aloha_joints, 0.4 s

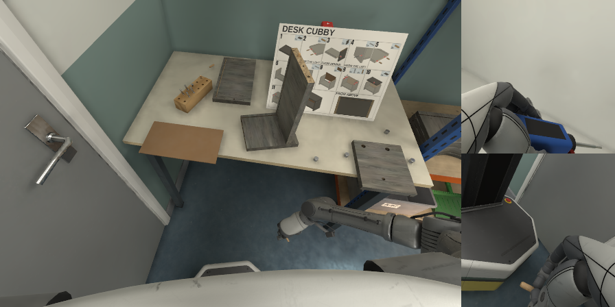R joints 14 44 -67 83 88 -39 -90, 319 -259 479, 0 0 -100, -23 97 0, 0, tips 18 42 123, 20 59 124, 7 48 70, -11 45 62. L joints 142 22 -91 39 -119 77 -148, 726 -33 1613, 62 51 -59, -74 15 -65, 35, tips 14 -24 133, 23 -75 136, 5 -75 136, -13 -67 131. Torso joints 740. Base. Head -5 56. Camera 126 -9 1426, 56 -5 -83, -9 -100 0
[2.479, 0.392, -1.583, 0.674, -2.083, 1.345, -2.577, 0.34, 0.014, -0.024, 0.133, 0.023, -0.075, 0.136, 0.005, -0.075, 0.136, -0.013, -0.067, 0.131, 0.241, 0.777, -1.162, 1.454, 1.527, -0.682, -1.569, 0.00, 0.018, 0.042, 0.123, 0.020, 0.059, 0.124, 0.007, 0.048, 0.070, -0.011, 0.045, 0.062, 0.740, 0.000, 0.000, 0.000, -0.089, 0.976]

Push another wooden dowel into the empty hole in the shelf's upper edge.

[2.478, 0.397, -1.588, 0.690, -2.082, 1.347, -2.566, 0.19, 0.028, -0.083, 0.098, 0.022, -0.039, 0.120, 0.005, -0.052, 0.126, -0.011, -0.062, 0.129, 0.241, 0.768, -1.161, 1.440, 1.532, -0.683, -1.580, 0.00, 0.019, 0.048, 0.120, 0.020, 0.054, 0.122, 0.007, 0.048, 0.070, -0.011, 0.045, 0.062, 0.784, 0.000, 0.000, 0.000, -0.088, 0.976]
